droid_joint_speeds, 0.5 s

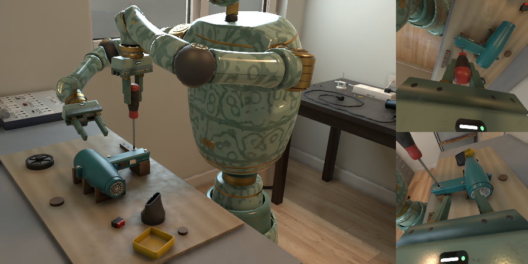R joints 78 62 -88 100 -49 56 -104, 472 -158 120, 0 91 -42, 100 1 1, 56. L joints 106 1 -79 96 141 -125 -119, 390 -67 242, 1 0 -100, 98 18 1, 29. Torso joints 277. Base. Camera 926 902 586, -58 -72 -37, -79 61 4

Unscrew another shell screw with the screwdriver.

[0.00, 0.00, 0.00, 0.00, 0.00, 0.00, 0.00, 0.50, 0.42, 0.04, -0.42, 0.00, 0.03, 0.65, 1.71, 0.99, 0.000, 0.000, 0.000, 0.000]
